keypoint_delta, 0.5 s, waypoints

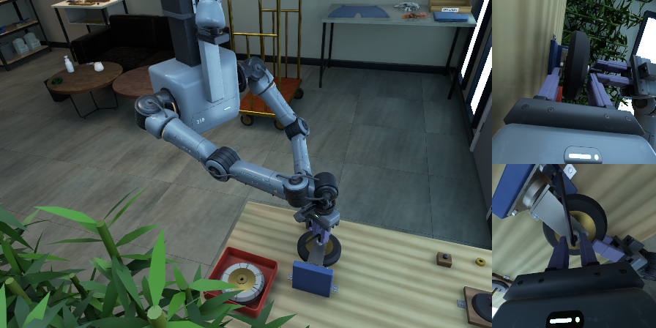R 186 882 756, 0 100 -1, -60 1 80, 24. L 184 944 812, 0 0 -100, 0 -100 0, 52. Base. Camera 1014, -4 60 80, 100 7 0

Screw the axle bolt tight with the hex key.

R523488518504498515533500476 L500501539499490499499507499 B500500500
